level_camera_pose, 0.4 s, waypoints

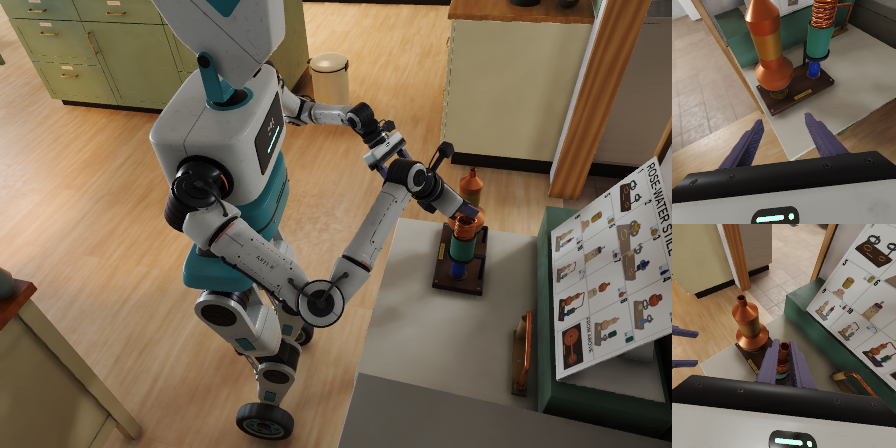R 250 791 831, 62 71 33, 47 1 -88, 17. L 150 915 1052, 54 72 -43, -62 0 -78, 76. Base. Camera 1050, -6 70 71, 100 8 0
R563698458562571533547501412017 L538729513554572457438500422076 B500500500

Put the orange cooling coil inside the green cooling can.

R562709458562571533547500412000 L537729513
